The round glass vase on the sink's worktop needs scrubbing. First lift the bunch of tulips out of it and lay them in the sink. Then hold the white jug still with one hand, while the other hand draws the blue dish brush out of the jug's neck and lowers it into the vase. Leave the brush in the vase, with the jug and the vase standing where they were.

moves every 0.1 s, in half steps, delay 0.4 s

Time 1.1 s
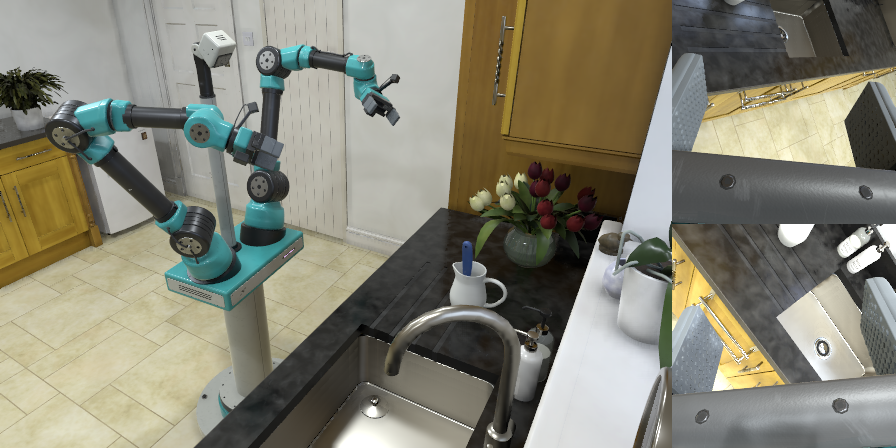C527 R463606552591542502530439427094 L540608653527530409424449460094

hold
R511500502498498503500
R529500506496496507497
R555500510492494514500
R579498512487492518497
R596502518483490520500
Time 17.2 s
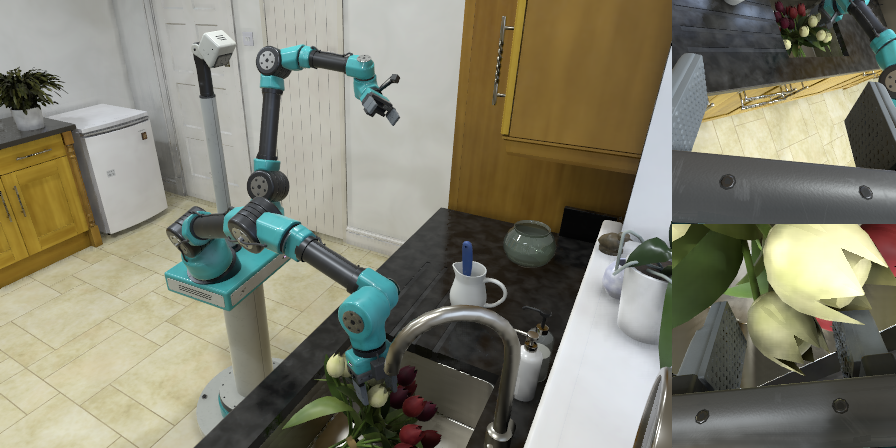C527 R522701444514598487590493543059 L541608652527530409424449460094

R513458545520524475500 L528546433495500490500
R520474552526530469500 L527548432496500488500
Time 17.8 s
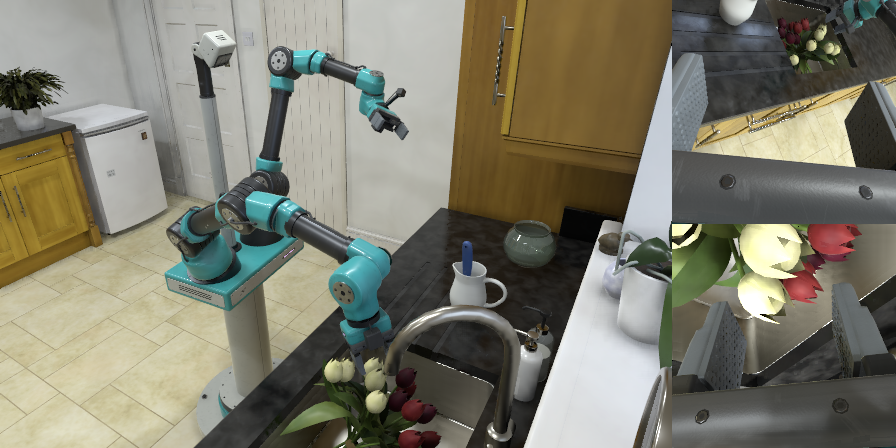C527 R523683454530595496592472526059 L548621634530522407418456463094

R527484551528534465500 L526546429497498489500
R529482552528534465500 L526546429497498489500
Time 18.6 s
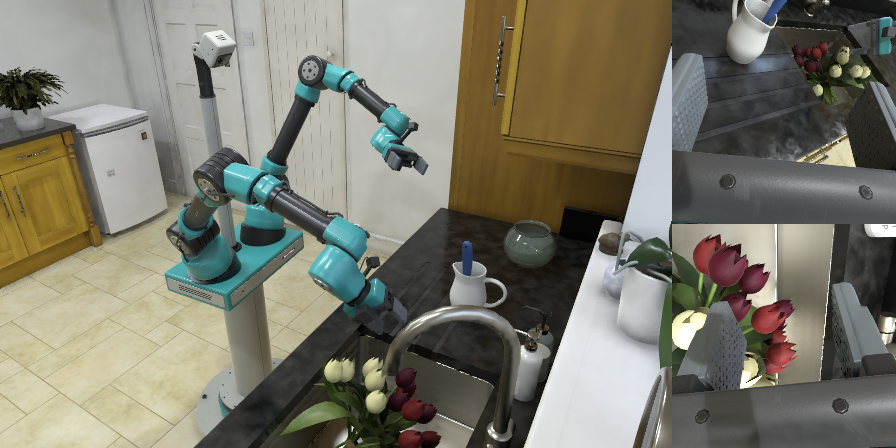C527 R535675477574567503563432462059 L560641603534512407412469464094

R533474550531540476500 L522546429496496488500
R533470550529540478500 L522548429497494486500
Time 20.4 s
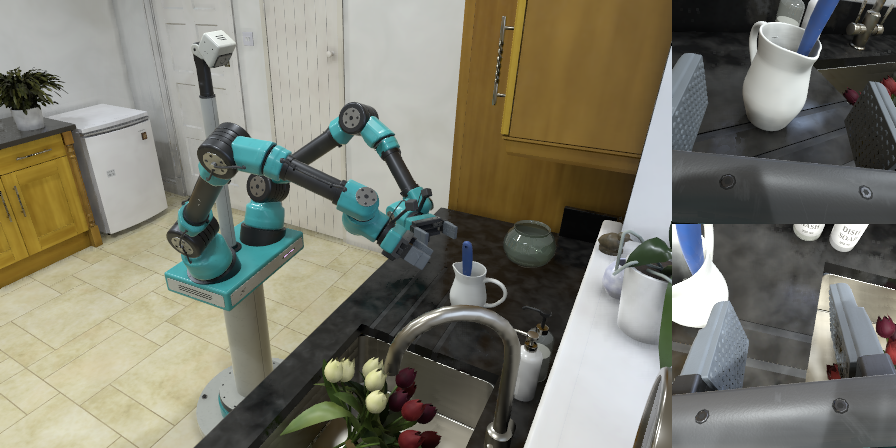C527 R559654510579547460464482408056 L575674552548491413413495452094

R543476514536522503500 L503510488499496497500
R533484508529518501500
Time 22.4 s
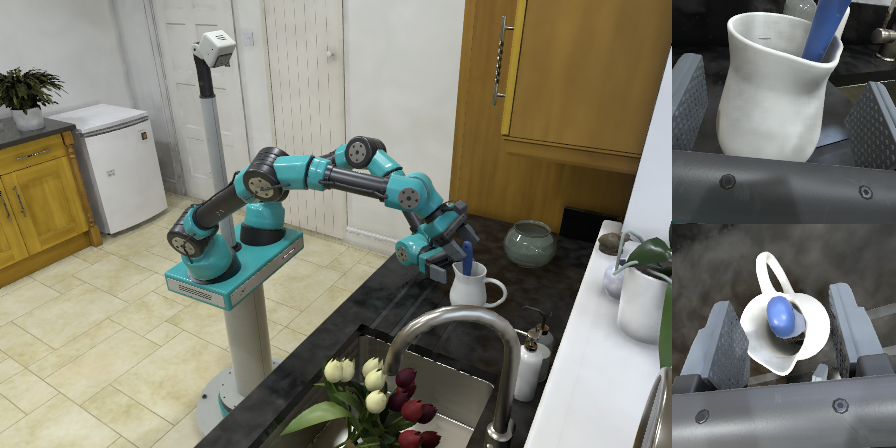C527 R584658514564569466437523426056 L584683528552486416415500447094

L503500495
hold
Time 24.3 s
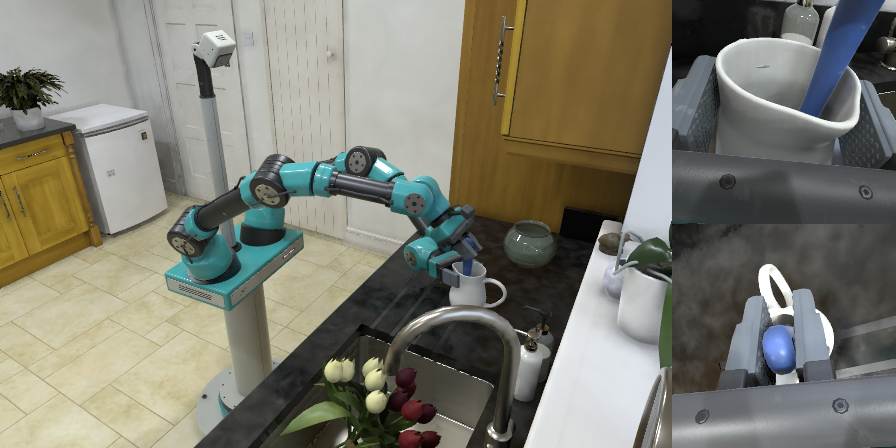C527 R586653512565569467437524426015 L587682522552486416415500448079

R502436501
R497432501498502499500
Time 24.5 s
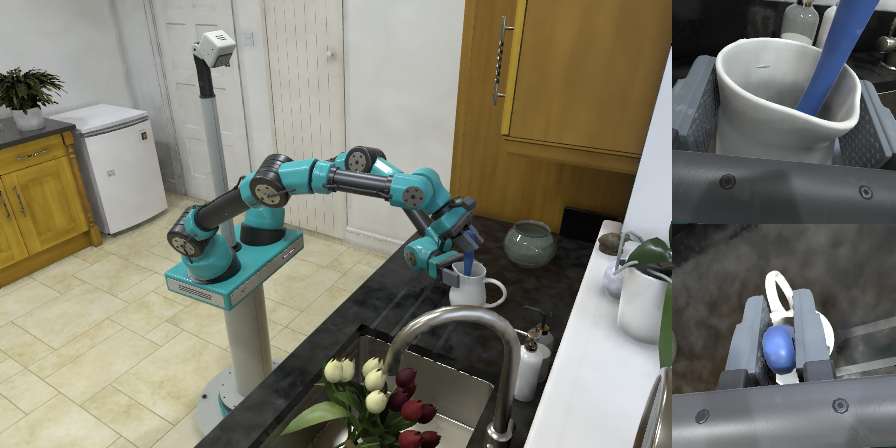C527 R586645511564569467437523426015 L587682522552486416415500448079

R495426504498502496500
R499418521493502491500
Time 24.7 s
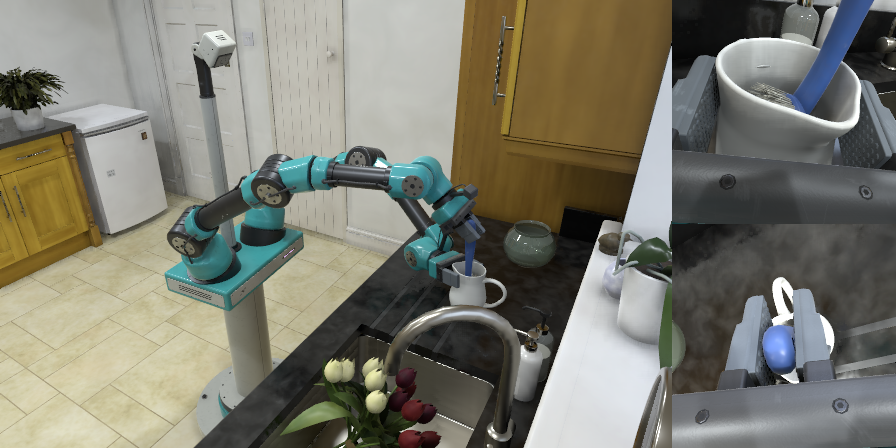C527 R585640511564569467437523426015 L587682522552486416415500448079

R510418541491502488500
R531442565489502487500
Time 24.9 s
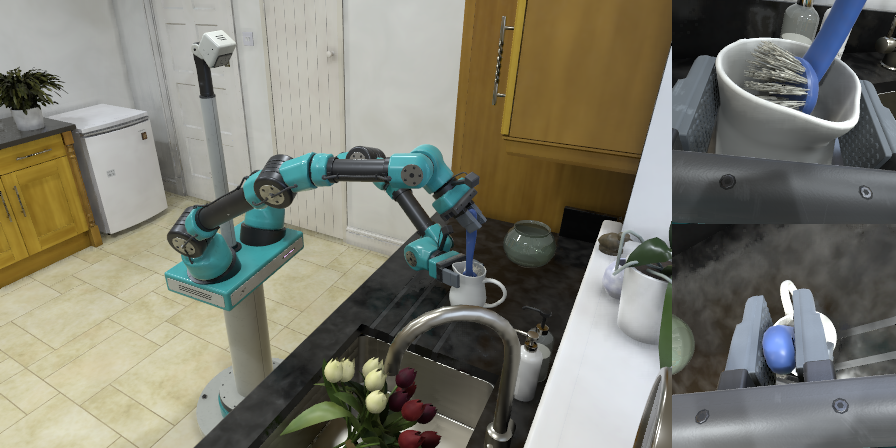C527 R586633511564569466437523426015 L587682522552486416415500448079

R549478581489502487500
R556504590489500487500
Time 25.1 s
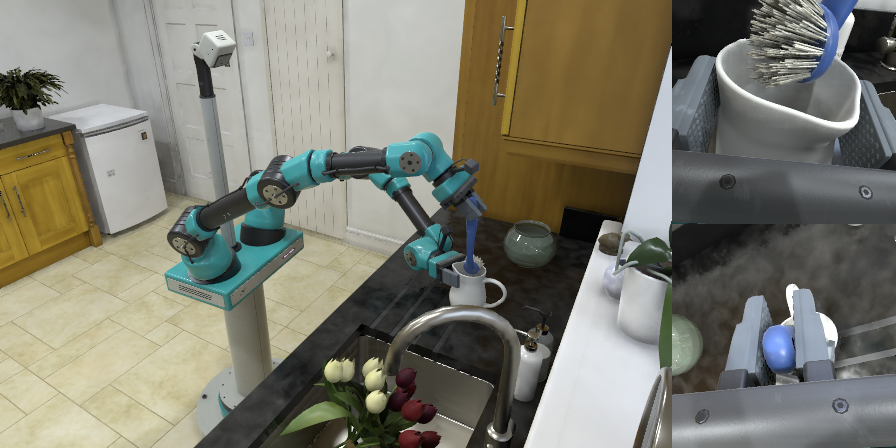C527 R585622513566566464437523426015 L587682522552486416415500448079

R553518590491496488500
R549532590490494489500
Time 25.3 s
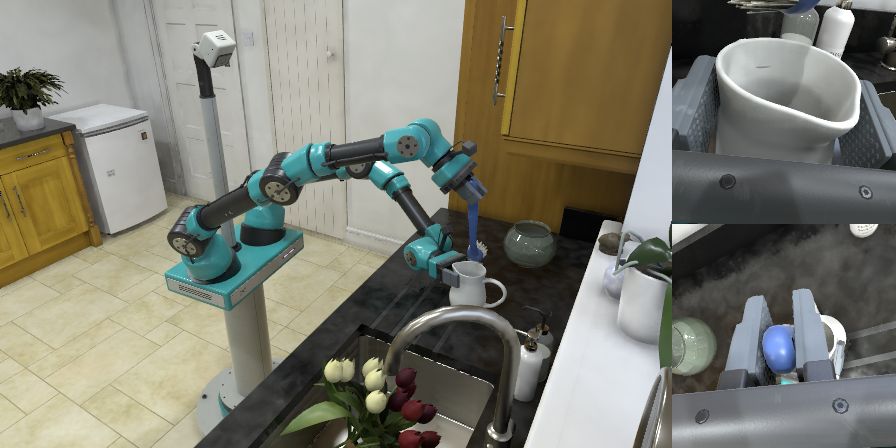C527 R588615520569561461438524426015 L587682522552486416415500448079

R545536592490492489500
R538534595490492489500
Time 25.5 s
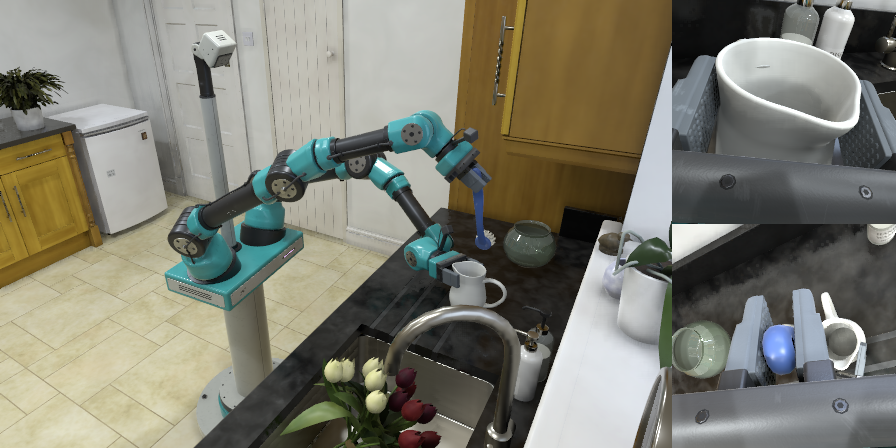C527 R592615527571557459438524425015 L587682522552486416415500448079

R533534597488490488500
R531530600486486489500
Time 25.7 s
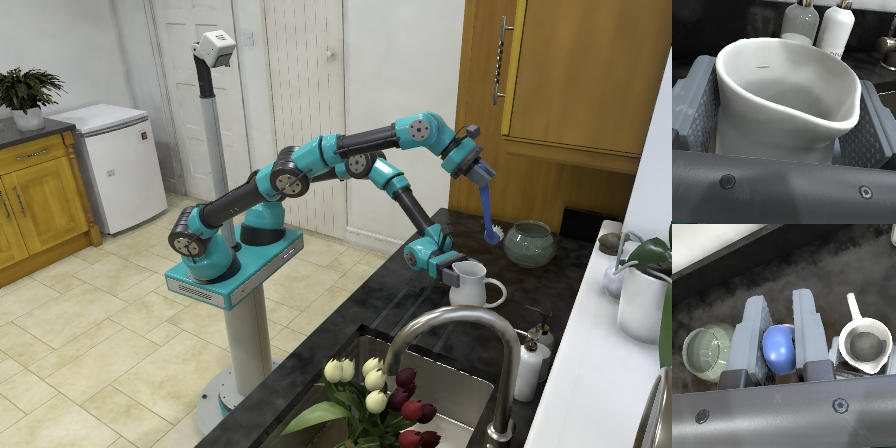C527 R598617537574552459440524423015 L587682522552486416415500448079

R531522600486484489500
R535510601484482488500
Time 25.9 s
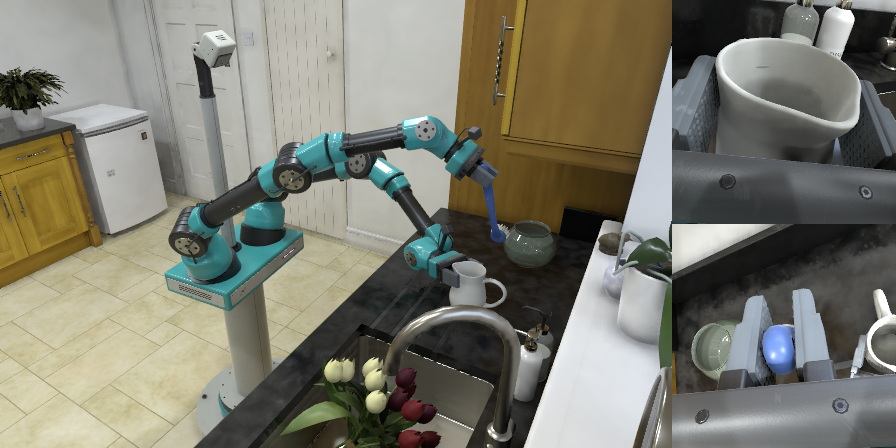C527 R603622550578546459444523420015 L587682522552486416415500448079

R542498597482480487500
R548492583482480487500
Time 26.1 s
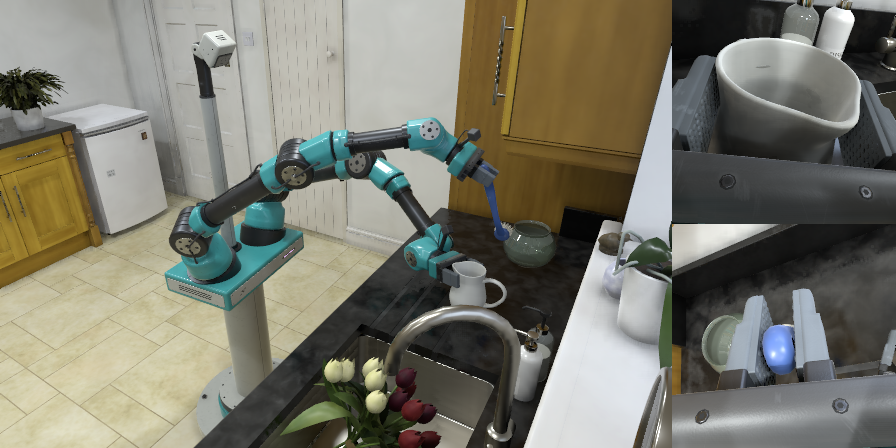C527 R607626561582541460449521416015 L587682522552486416415500448079

R551490563482480487500
R543496542486484489500
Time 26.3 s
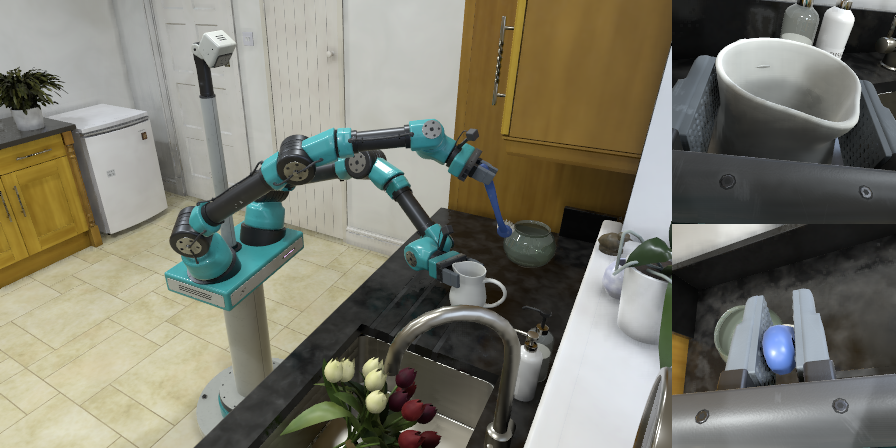C527 R609627569585536463454519413015 L587682522552486416415500448079

R529506522491488492500
R514506508
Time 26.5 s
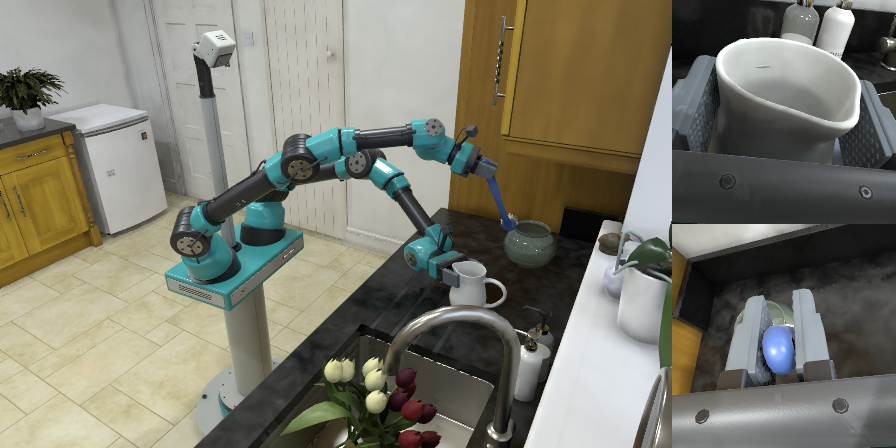C527 R614627579590530467462515409015 L587682522552486416415500447079

R503502502498498499500
hold
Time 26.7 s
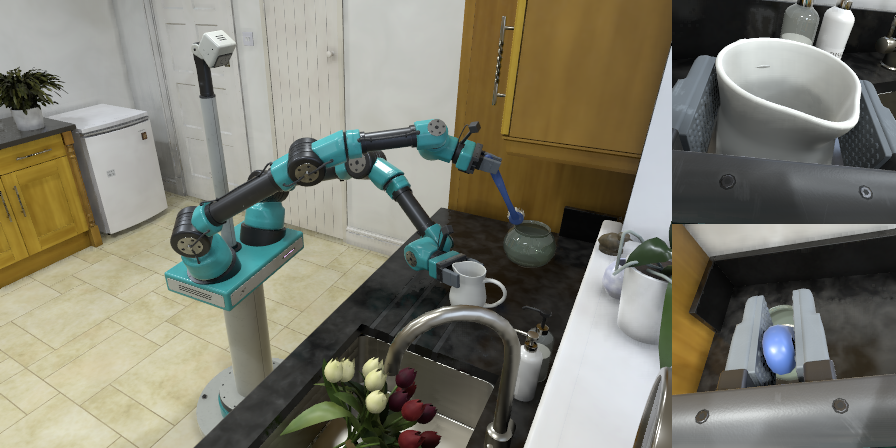C527 R620626586594522473470510405015 L587682522552486416415500447079

hold
R496494507495496501500
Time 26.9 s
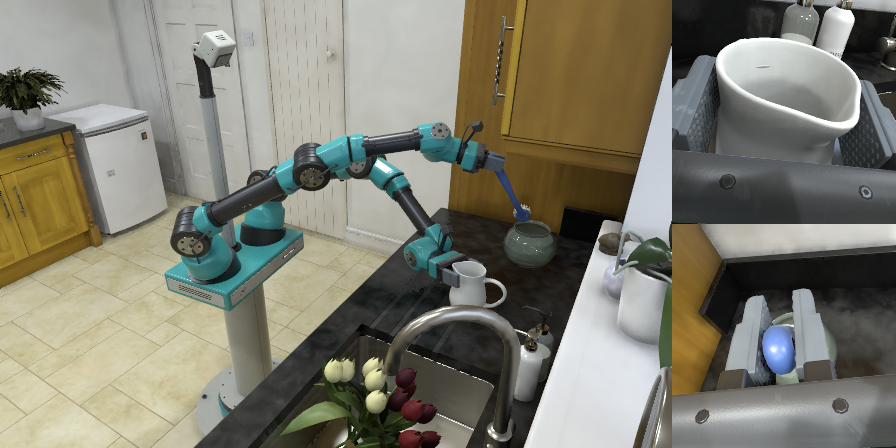C527 R622627587595520475473509404015 L587682522552486416415500448079

R493492515489492503500
R509508517487488502500
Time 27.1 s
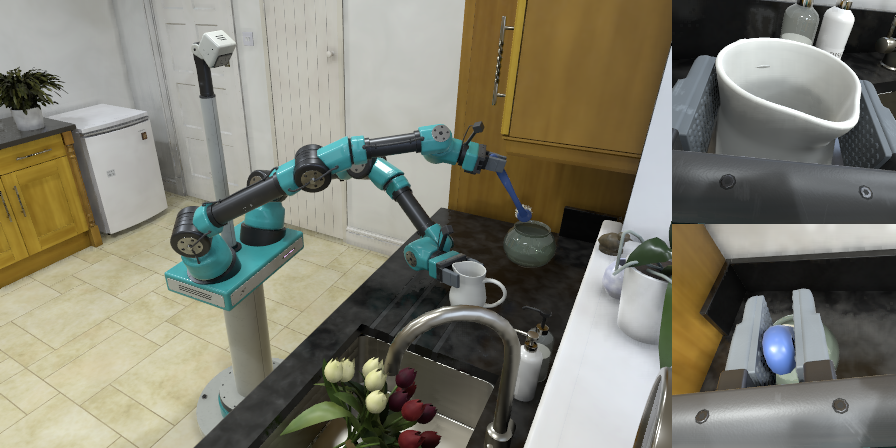C527 R622626588595520475473508404015 L587682522552486416415500448079

R528530515486484501500
R538552507489486498500
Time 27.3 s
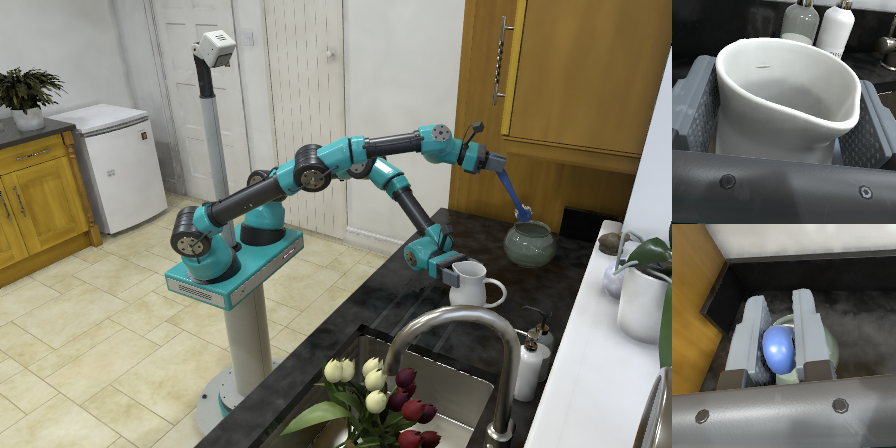C527 R622626588595520475473508404015 L587682522552486416415500448079

R537562501495488497500
R532568498497490498500
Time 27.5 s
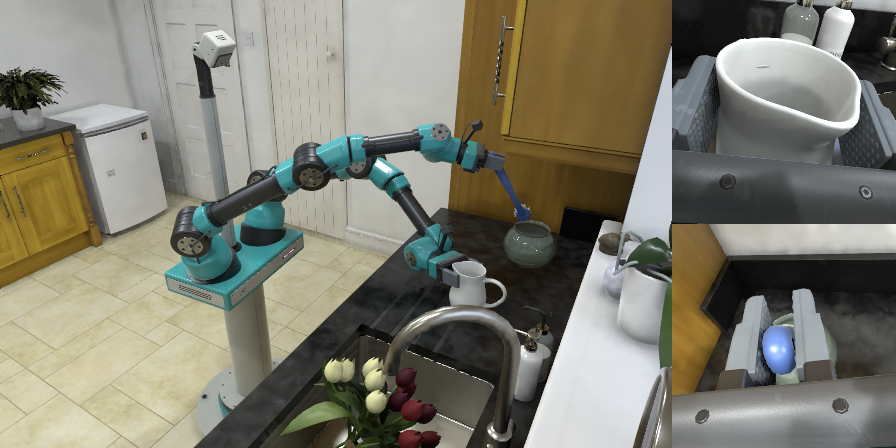C527 R621625590595520478477503403015 L587682522552486416415500448079

R525562497497492501500
R520554498497492501500
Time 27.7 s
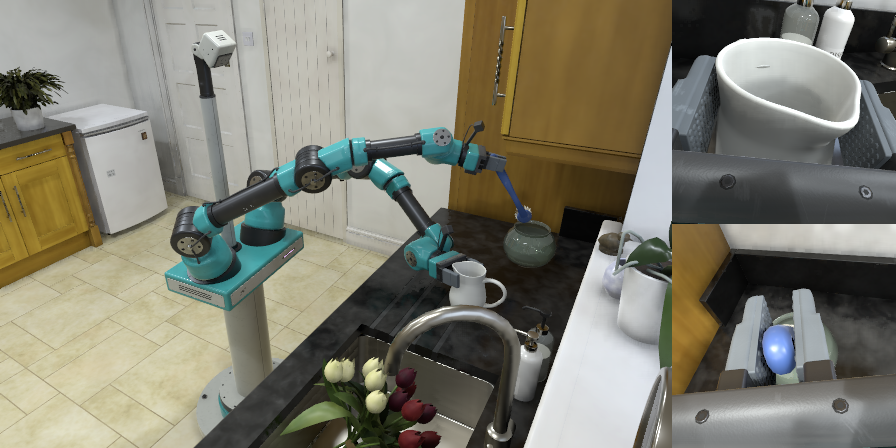C527 R626631591597519483483497401015 L587682522552486416415500448079

R516546496498494499500
R513538498
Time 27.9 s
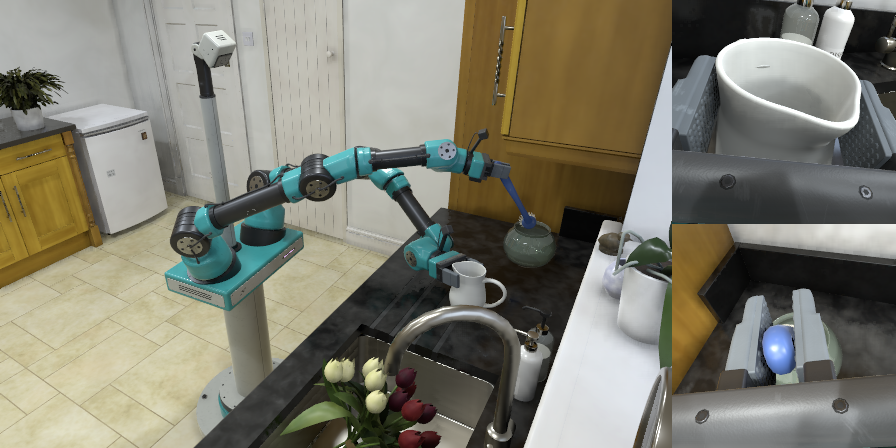C527 R629637591597518486486496401015 L587682522552486416415500448079

R510536499500496500500
R508532498
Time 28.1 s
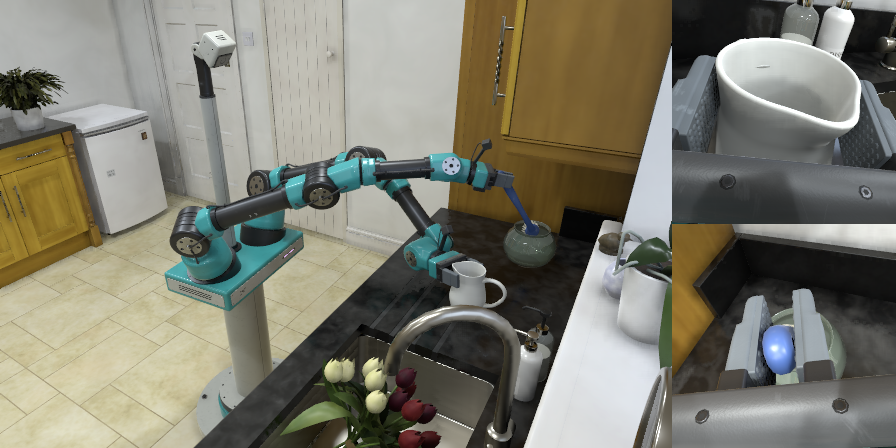C527 R631644591598519488489495401015 L587682522552486416415500448079

R508530498498498499500
R509526501498498499500
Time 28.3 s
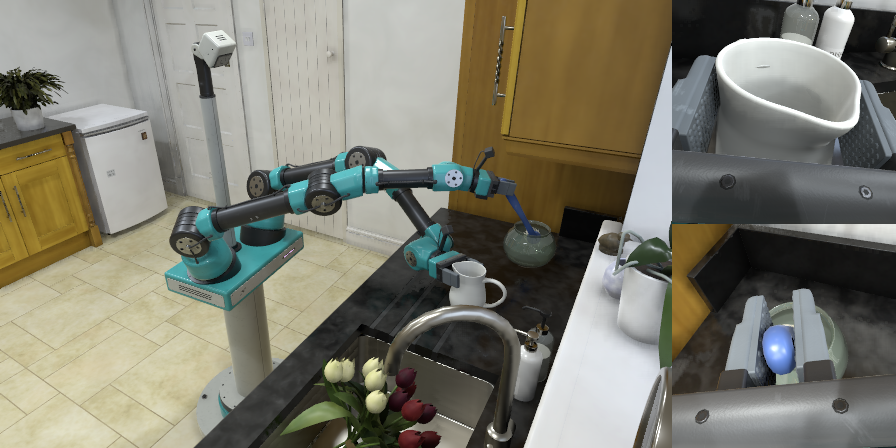C527 R633649591598518490491495401015 L587682522552486416415500448079

R508524498
R505520499
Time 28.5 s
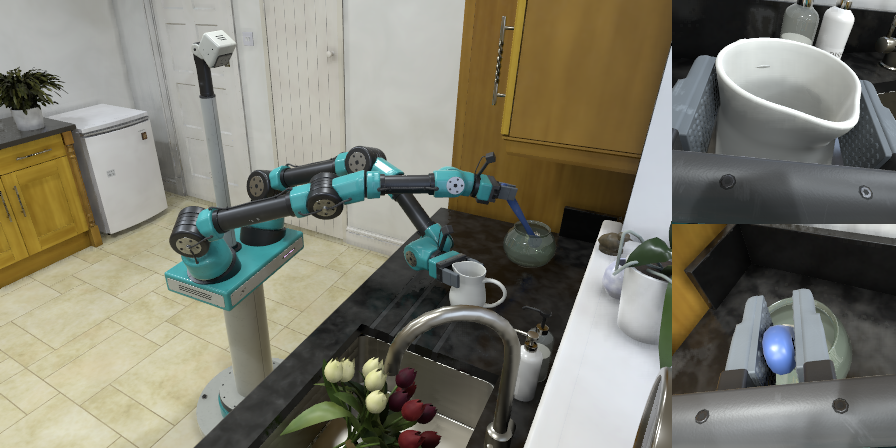C527 R634653590598518491492495400015 L587682522552486416415500448079

R503516499498498499500
hold
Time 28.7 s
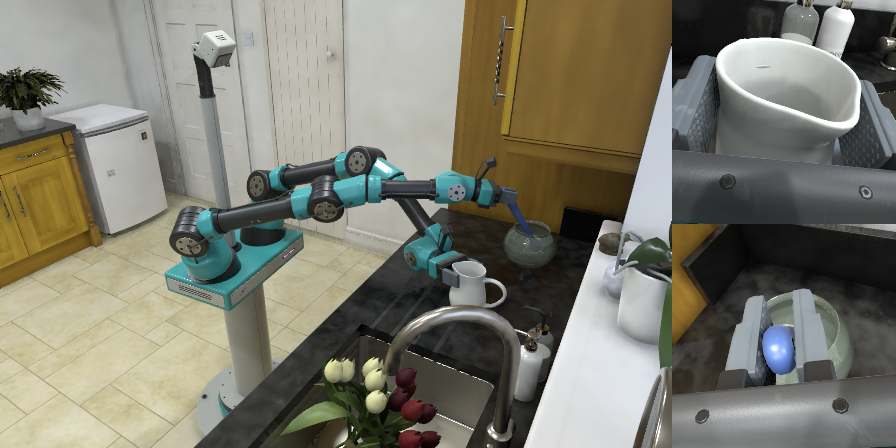C527 R635656590598518492493494400015 L587682522552486416415500448079

R500502500
hold
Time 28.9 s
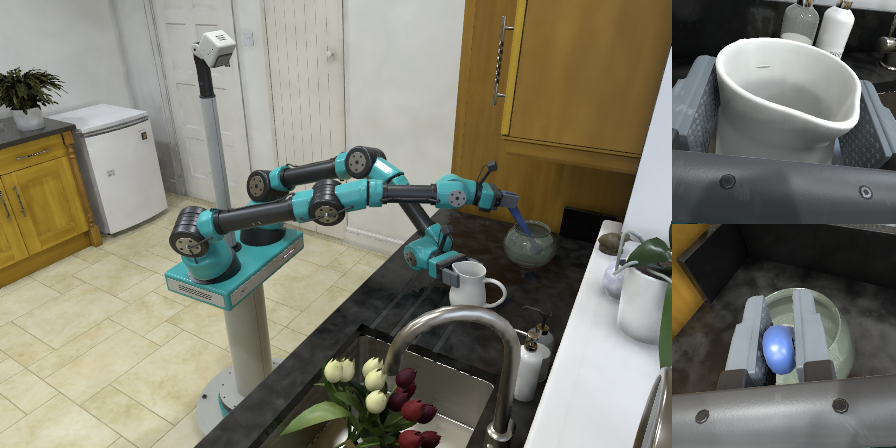C527 R636658590598518492493494400015 L587682522552486416415500448079

hold
R500500500500500500535 L500500500500500500515
